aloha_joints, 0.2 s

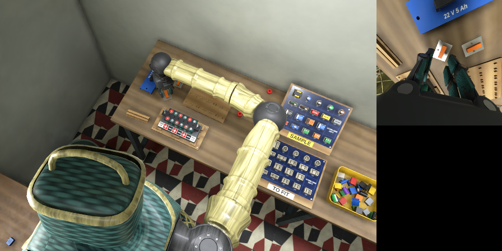R joints 75 12 84 90 76 82 36, 683 157 877, -1 -1 -100, 69 -72 0, 34. Torso joints 785. Base. Camera 64 -168 2269, 33 11 -94, 34 -94 1
[1.308, 0.217, 1.461, 1.574, 1.319, 1.425, 0.627, 0.30, 0.785, 0.000, 0.000, 0.000]

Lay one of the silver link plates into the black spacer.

[1.290, 0.209, 1.457, 1.551, 1.295, 1.401, 0.698, 0.30, 0.785, 0.000, 0.000, 0.000]
